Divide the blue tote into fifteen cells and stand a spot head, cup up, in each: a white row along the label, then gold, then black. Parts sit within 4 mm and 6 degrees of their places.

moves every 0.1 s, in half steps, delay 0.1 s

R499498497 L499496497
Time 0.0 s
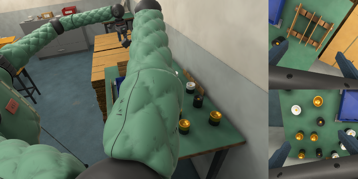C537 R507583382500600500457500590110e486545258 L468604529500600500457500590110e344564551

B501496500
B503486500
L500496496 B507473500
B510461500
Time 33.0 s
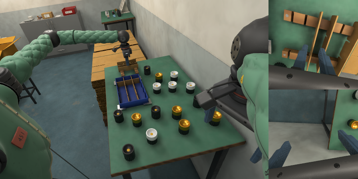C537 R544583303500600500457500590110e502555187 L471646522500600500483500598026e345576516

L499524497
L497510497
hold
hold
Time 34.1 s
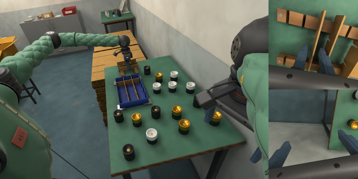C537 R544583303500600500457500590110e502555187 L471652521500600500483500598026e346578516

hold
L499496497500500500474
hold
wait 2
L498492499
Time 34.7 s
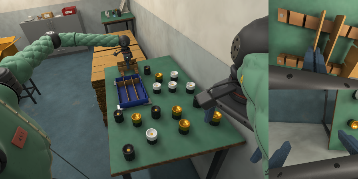C537 R544583303500600500457500590110e502555187 L471652521500600500483500598002e346578516

L498474499e512488498
L498450495
L500426474
L502416449
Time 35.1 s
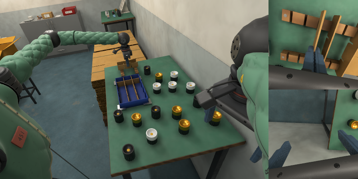C537 R544583303500600500457500590110e502554187 L471646521500600500483500598002e345576516

L505430422500500504500
L505454400499500508500e539486499
L506476388498500510500e548488499
L506488383498500510500e555492497
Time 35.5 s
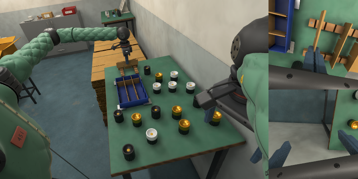C537 R544583303500600500457500590110e502554187 L472633503497600500483500598002e347572515

L504496382498500510500e558494496
L506496383497500507500e563494494
L506496383497500507500e563496494
L505500385497500507500e569498492
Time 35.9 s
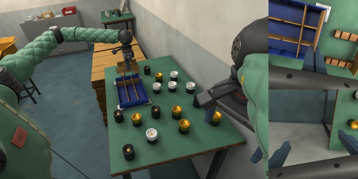C537 R544583303500600500457500590110e502554187 L474633479490600499482500598002e356570515

L505506402498500506500e562498492
L504510419498500506500e558506492
L502516449e542508494
L499516476
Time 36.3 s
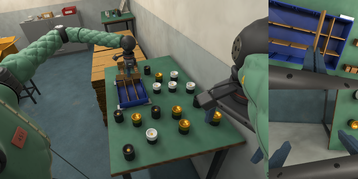C537 R544583303500600500457500590110e502554187 L475635460486599498483500598002e367570514

L497510492
hold
hold
L498498499
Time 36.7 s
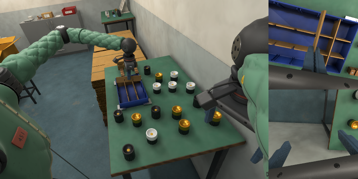C537 R544583303500600500457500590110e502555187 L475637458486599497482500598002e369570513

hold
hold
L497498501
L497498503
hold
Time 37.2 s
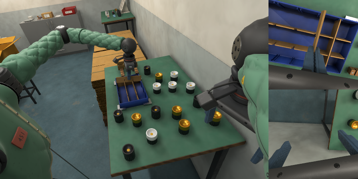C537 R544583303500600500457500590110e502555187 L475637458486599497482500598002e369570513

L497498501
hold
L498498499
L498504499
L496514498
L496520500501500498500
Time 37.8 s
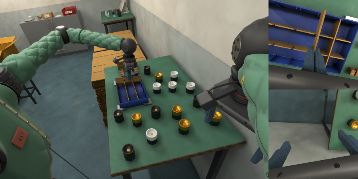C537 R544583303500600500457500590110e502555187 L475639458486599497482500598002e369571513

L496522500
L497520501500500496500
L500518500502500490500
L500516500502500486500
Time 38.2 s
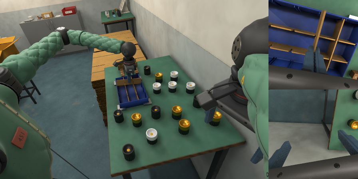C537 R544583303500600500457500590110e502555187 L475643458488599498482500598002e368573514

L496518498502500486500
L494524499501500487500
L494534499502500490500
L496536498501500492500
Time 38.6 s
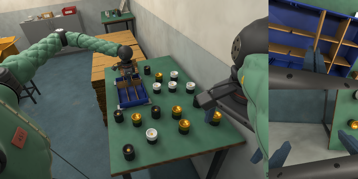C537 R544583303500600500457500590110e502555187 L475648458497600499483500598002e364575514

L498530499
L498518499
L498506499e513500499
hold
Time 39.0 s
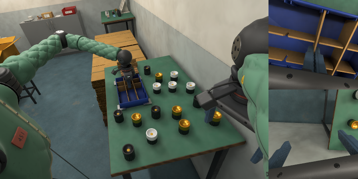C537 R544583303500600500457500590110e502555187 L474653458500600500483500598002e363578514

hold
hold
L497502501501500498524
hold
hold
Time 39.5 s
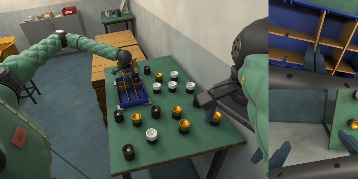C537 R544583303500600500457500590110e502554187 L474653458500600500483500598002e363577514

L498502499
hold
hold
L497484501
L497462501
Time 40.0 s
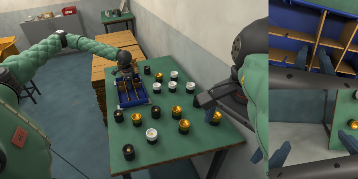C537 R544583303500600500457500590110e502554187 L475654458500600500483500598026e363577514

L498434506
L496412514
L496416540e489472500
L493444577e476480501
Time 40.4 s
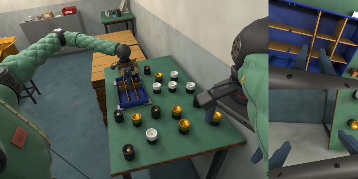C537 R544583303500600500457500590110e502554187 L474642460501600500483500598026e361574515

L490476605e464492502
L488494615
L490494615500500500500
L490498615
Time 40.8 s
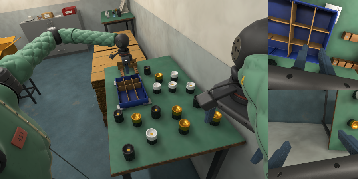C537 R544583303500600500457500590110e502554187 L473635479500600500483500598026e352571515

L491498613
L491498613e489500500
L490498611
L492496612
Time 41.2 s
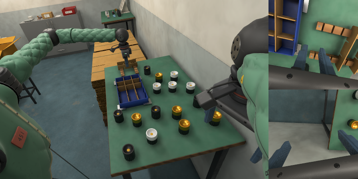C537 R544583303500600500457500590110e502555187 L471635503500600500483500598026e345573515

L492500605
L492508586
L493514562e517504501
L497518532e517504501
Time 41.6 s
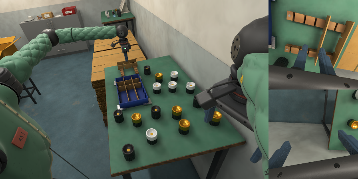C537 R544583303500600500457500590110e502555187 L470636525500600500483501598026e343574515

L498514510e515500500
Le517506501
hold
L499496497
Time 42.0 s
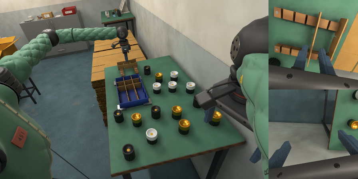C537 R544583303500600500457500590110e502555187 L469639529500600500483500598026e343574515

hold
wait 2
L501494498
hold
hold
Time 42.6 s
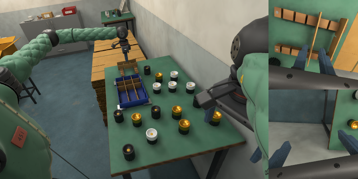C537 R544583303500600500457500590110e502554187 L470639529500600500483500598026e343574516

L499496497
hold
L499498497
L499514497
L499534497
L498548499
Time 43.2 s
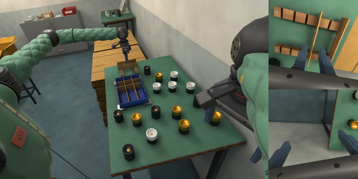C537 R544583303500600500457500590110e502554187 L470641529500600500483500598026e344574516

L498552499
L499538497e519508502
L499526497
L499510497
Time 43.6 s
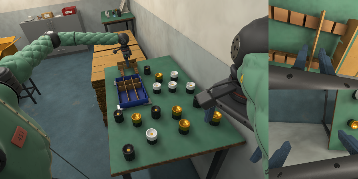C537 R544583303500600500457500590110e502554187 L470651529500600500483500598026e344577516

hold
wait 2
L499496497500500500474
hold
hold
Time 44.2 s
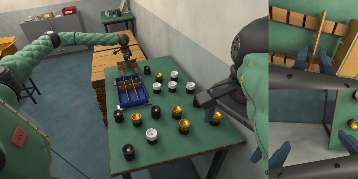C537 R544583303500600500457500590110e502554187 L470652529500600500483500598026e345577516

hold
hold
hold
L498492499
L498474499
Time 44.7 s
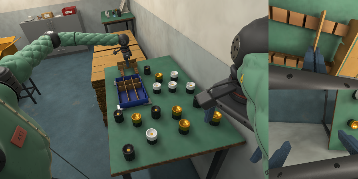C537 R544583303500600500457500590110e502554187 L470652529500600500483500598002e345577516

L500450496
L501428477
L502416453
L505430422498500504500e518476499
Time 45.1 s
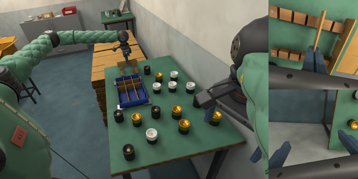C537 R544583303500600500457500590110e502554187 L470644528500600500483500598002e344575516

L507452401499500506500
L510472389499500506500
L510484385497500507500
L508494384497500507500
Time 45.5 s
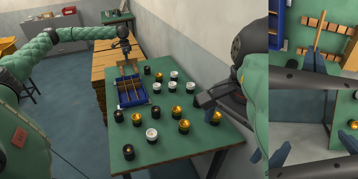C537 R544583303500600500457500590110e502554187 L472633509498600500483499598002e346572515

L508496384498500506500e551494498
L510498385498500506500e558492496
L509496387498500506500e563492494
L507498386499500506500
